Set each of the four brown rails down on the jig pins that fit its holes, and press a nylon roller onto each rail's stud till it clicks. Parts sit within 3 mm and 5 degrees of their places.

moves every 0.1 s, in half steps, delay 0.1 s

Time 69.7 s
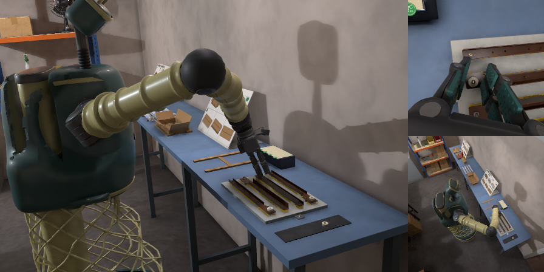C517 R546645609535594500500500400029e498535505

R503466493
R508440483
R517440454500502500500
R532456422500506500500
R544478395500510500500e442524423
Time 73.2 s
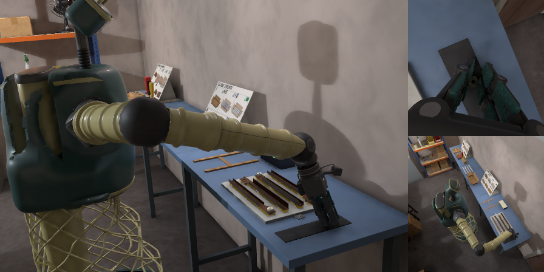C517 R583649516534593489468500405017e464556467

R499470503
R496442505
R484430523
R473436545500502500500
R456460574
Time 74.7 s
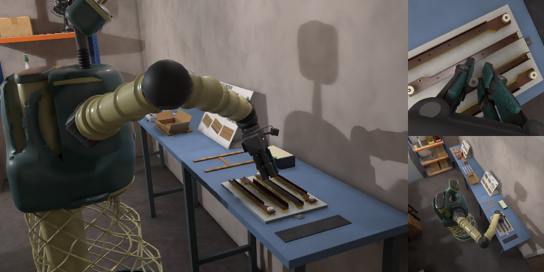C517 R544634580534593486462500408017e480536485

R436502607
R444506592
R457514571
R473526543
R489532520500502500500
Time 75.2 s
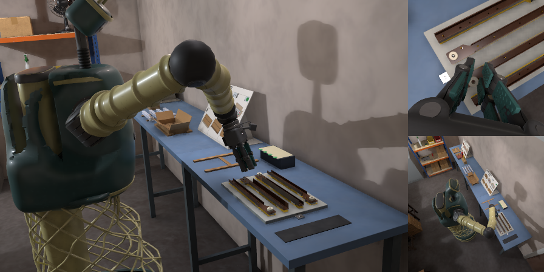C517 R531637601533593485461500408017e493529503

R497522507
R499508503
hold
hold
hold
hold
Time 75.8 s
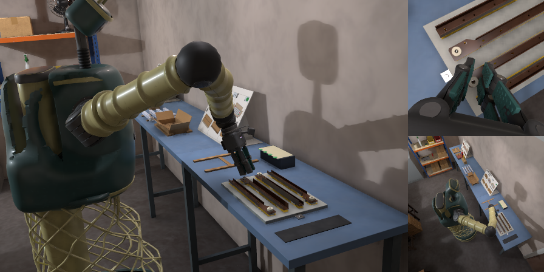C517 R531640602533593485460500408017e495530505

hold
R500500500
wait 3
R500502500
R501506502
R501508502
R500510500
R498510501
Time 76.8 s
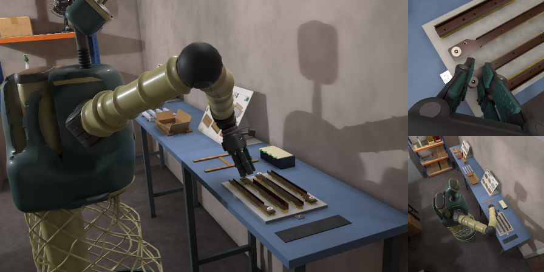C517 R531642602533593485460500408017e496531506

R498510501
R500510500e504514495
R500510500e504514495
R500512500e504508499
Re503504501
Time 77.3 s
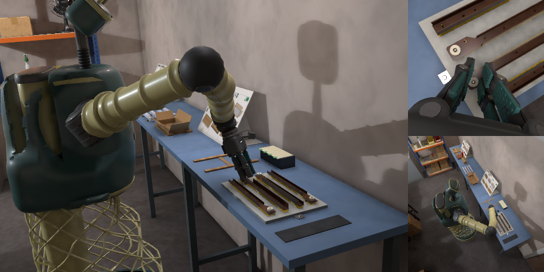C517 R531645602533593485460500408017e497533506

R501500502
R500500500
hold
hold
hold
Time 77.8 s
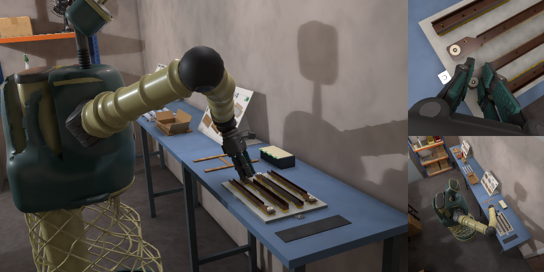C517 R531644602533593485460499408017e497533505

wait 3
R500500500500500500514
R500500500500500500512
hold
hold
R498494501500500500540
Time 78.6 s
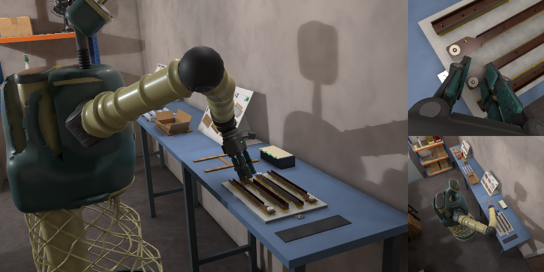C517 R531645602533593485460500408029e497533505

R496462501
R493426500
R479394498
R464380493
R457386493e443456466
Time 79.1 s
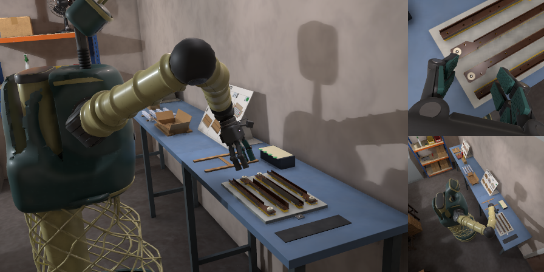C517 R527627601533593485460500408069e487523500

R457406493e454468471
R467454494
R478496496
R489510498
hold
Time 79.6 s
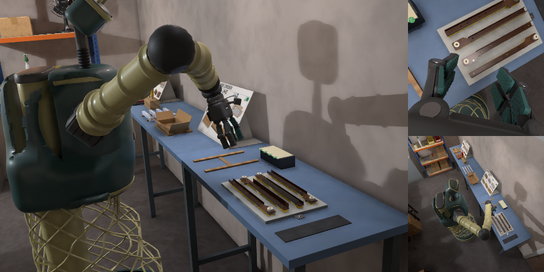C517 R519612600533593485460500408069e480519495

hold
hold
hold
hold
hold
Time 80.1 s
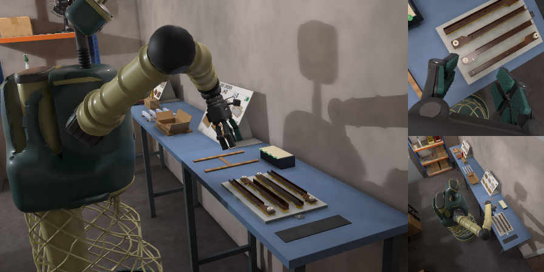C517 R519612600533593485460500408069e480519496

hold
hold
hold
hold
hold
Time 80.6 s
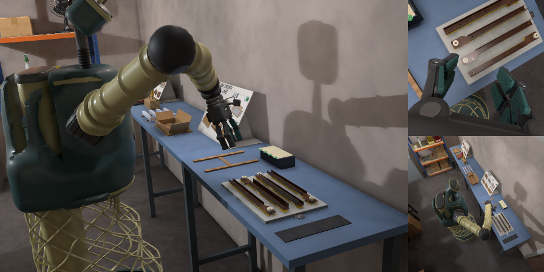C517 R519612600533593485460499408069e480519496

done
